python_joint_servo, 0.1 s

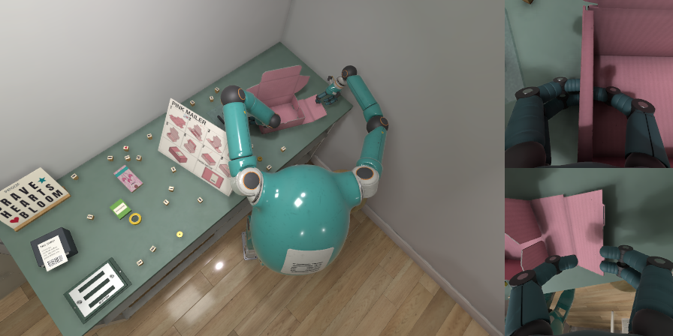R joints 92 52 -53 57 92 -92 100, 632 -238 865, -5 26 -96, 23 -94 -26, 28, tips 0 -23 129, 12 22 131, -12 22 131. L joints 130 41 -126 112 -125 60 39, 557 119 815, 58 17 -80, 26 -97 -2, 4, tips 0 9 129, 12 -13 129, -12 -12 129. Torso joints 412. Base. Camera -311 359 2133, 40 -14 -91, -6 -99 12
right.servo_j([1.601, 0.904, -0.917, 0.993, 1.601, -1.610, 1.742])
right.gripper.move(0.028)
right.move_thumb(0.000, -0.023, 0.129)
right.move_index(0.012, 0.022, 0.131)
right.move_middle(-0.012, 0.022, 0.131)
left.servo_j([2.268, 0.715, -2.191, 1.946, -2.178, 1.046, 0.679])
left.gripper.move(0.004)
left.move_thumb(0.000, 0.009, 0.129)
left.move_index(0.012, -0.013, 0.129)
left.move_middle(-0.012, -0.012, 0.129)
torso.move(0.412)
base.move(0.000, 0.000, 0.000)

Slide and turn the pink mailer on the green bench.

right.servo_j([1.612, 0.888, -0.925, 0.952, 1.596, -1.619, 1.721])
left.servo_j([2.251, 0.713, -2.209, 1.952, -2.228, 1.060, 0.708])
left.gripper.move(0.000)
left.move_thumb(0.000, -0.007, 0.117)
left.move_index(0.012, -0.001, 0.123)
left.move_middle(-0.012, -0.001, 0.123)
